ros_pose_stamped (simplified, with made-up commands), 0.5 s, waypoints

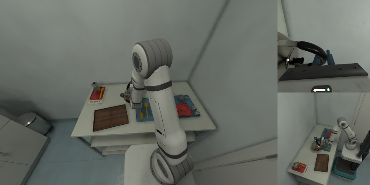R 591 161 1105, 99 8 7, -8 7 99, 18. Base. Camera 5 146 1571, 69 -4 -72, -6 -100 0
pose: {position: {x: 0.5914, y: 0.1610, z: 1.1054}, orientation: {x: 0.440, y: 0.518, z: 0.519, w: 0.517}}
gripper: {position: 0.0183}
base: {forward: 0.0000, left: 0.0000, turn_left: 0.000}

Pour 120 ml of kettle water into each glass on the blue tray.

pose: {position: {x: 0.5751, y: 0.0910, z: 1.1220}, orientation: {x: 0.540, y: 0.431, z: 0.448, w: 0.567}}
gripper: {position: 0.0000}
base: {forward: 0.0001, left: 0.0000, turn_left: 0.000}
